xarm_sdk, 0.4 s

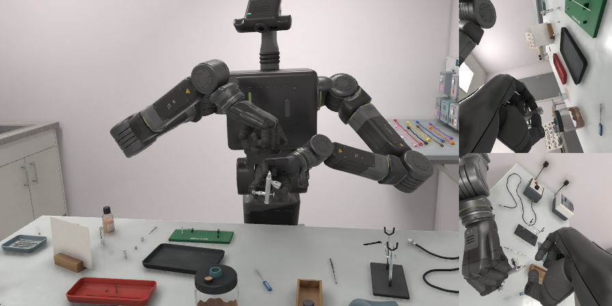R 441 -38 256, 2 6 -100, 27 96 6, 7, tips 17 31 107, 18 63 108, 6 44 74, -10 40 66, -21 39 59. L 431 -37 146, 88 -20 -44, 14 98 -16, 0, tips 18 -36 106, 19 -55 108, 7 -45 62, -10 -43 56, -22 -42 51. Base. Camera 1378 -68 502, -97 -5 -24, -4 100 -4
right.set_servo_cartesian([441.1, -38.3, 256.0, 176.5, 0.0, 164.2])
right.set_gripper_position(65)
right.move_thumb(17.3, 31.0, 106.7)
right.move_index(17.7, 63.0, 107.8)
right.move_middle(6.3, 43.6, 73.9)
right.move_ring(-9.8, 39.9, 65.8)
right.move_little(-21.1, 38.7, 59.2)
left.set_servo_cartesian([430.8, -36.9, 146.3, -160.3, 62.2, -170.8])
left.set_gripper_position(0)
left.move_thumb(17.6, -35.9, 105.7)
left.move_index(18.9, -55.4, 107.9)
left.move_middle(6.6, -45.4, 62.4)
left.move_ring(-10.0, -43.3, 55.8)
left.move_little(-21.8, -41.6, 50.7)
base.move(0.0, 0.0, 0.0)

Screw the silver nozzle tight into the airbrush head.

right.set_servo_cartesian([441.5, -37.7, 243.2, 176.5, 0.0, 165.1])
right.move_thumb(17.4, 30.8, 106.7)
right.move_index(17.3, 63.0, 107.7)
right.move_middle(6.2, 43.7, 73.7)
right.move_ring(-9.8, 39.9, 65.9)
right.move_little(-21.8, 39.3, 59.3)
left.set_servo_cartesian([445.3, -44.1, 151.5, -179.6, 75.9, -199.7])
left.move_thumb(20.1, -56.3, 93.1)
left.move_index(22.7, -35.6, 93.8)
left.move_middle(6.6, -44.6, 62.9)
left.move_ring(-10.1, -43.5, 55.7)
left.move_little(-21.2, -41.2, 51.6)
